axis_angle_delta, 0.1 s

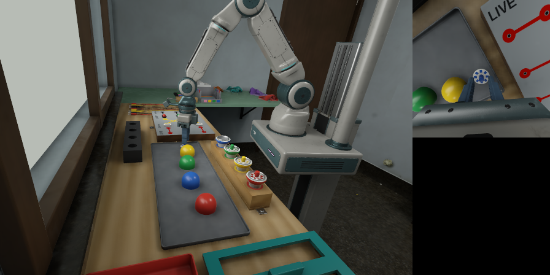R 488 -21 38, -1 0 -100, -26 -96 0, 29. Camera 525 828 408, -13 -91 -39, -99 11 8

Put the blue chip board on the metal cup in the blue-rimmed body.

position: 0.0 0.0 -1.3; rotation: -0.48 -0.86 -0.16 0.1
